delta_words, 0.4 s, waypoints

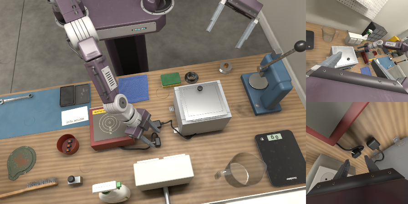R -43 939 308, 47 86 -19, 40 -2 92, 55. L 218 633 568, -49 56 -67, -87 -35 35, 110. Camera 1016, -4 89 45, 100 5 0

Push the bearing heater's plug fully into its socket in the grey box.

R left 4 down 3 near 1 ccw 9 tipleft 3 L right 0 tipaway 0
